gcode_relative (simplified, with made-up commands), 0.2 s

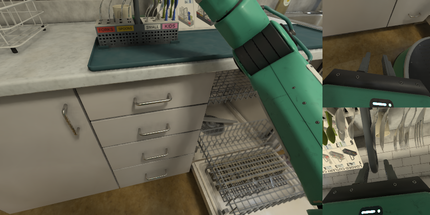R 745 49 1143, 92 15 -37, -17 99 0, 40. L 129 432 410, 72 -20 -66, -26 -97 1, 31. Base. Head -3 41. Camera 137 -3 1108, 75 -4 -66, -6 -100 0

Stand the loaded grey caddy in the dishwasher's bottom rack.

T1 G91 G1 X-0.3 Y-0.3 Z0.0 A-0.1 B0.2 C-0.1 S2.0
